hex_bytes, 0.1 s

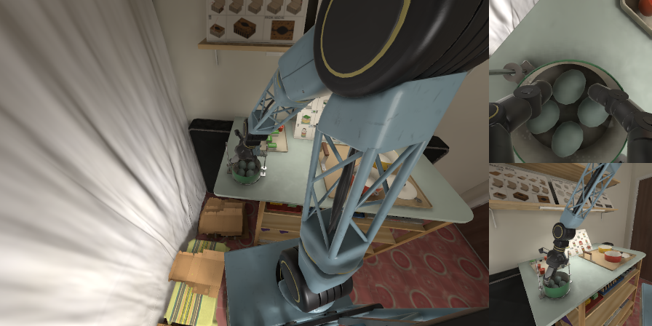R -9 621 578, -18 93 32, 85 -2 53, 42, tips 0 -34 176, 30 124 157, 0 32 179, -30 123 158. Base. Camera 697, 0 74 67, 100 0 0

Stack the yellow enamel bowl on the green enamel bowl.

84C8477308027E3802B79800800800800800800800800800800800800800800800
